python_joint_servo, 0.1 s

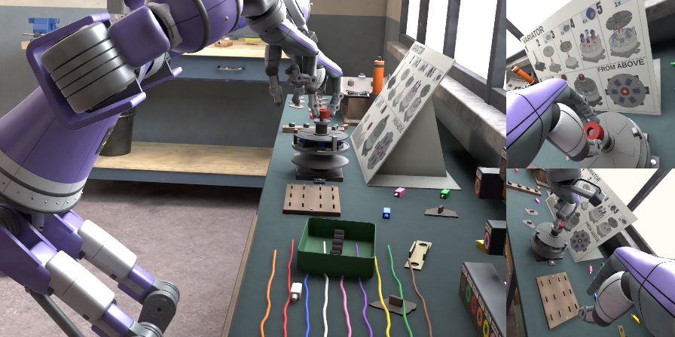R joints 148 77 -82 124 105 -76 11, 432 -223 213, 0 0 -100, 77 64 0, 10, tips 15 29 125, 15 65 125, 7 43 74, -10 40 66. L joints 148 17 -98 107 81 -105 125, 504 27 142, 0 0 -100, -77 -64 0, 22, tips 15 -27 124, 24 -63 126, 7 -65 125, -10 -42 56. Torso joints 300. Base. Camera 448 -1292 400, -7 96 -29, 100 7 2
right.servo_j([2.583, 1.345, -1.432, 2.161, 1.836, -1.320, 0.197])
right.gripper.move(0.010)
right.move_thumb(0.015, 0.029, 0.125)
right.move_index(0.015, 0.065, 0.125)
right.move_middle(0.007, 0.043, 0.074)
right.move_ring(-0.010, 0.040, 0.066)
left.servo_j([2.577, 0.296, -1.712, 1.863, 1.413, -1.834, 2.177])
left.gripper.move(0.022)
left.move_thumb(0.015, -0.027, 0.124)
left.move_index(0.024, -0.063, 0.126)
left.move_middle(0.007, -0.065, 0.125)
left.move_ring(-0.010, -0.042, 0.056)
torso.move(0.300)
base.move(0.000, 0.000, 0.000)

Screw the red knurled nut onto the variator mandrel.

right.move_index(0.015, 0.065, 0.126)
right.move_ring(-0.010, 0.040, 0.065)
left.servo_j([2.570, 0.363, -1.698, 1.946, 1.342, -1.744, 2.010])
left.gripper.move(0.007)
left.move_thumb(0.017, -0.043, 0.119)
left.move_index(0.023, -0.054, 0.123)
left.move_middle(0.006, -0.056, 0.122)
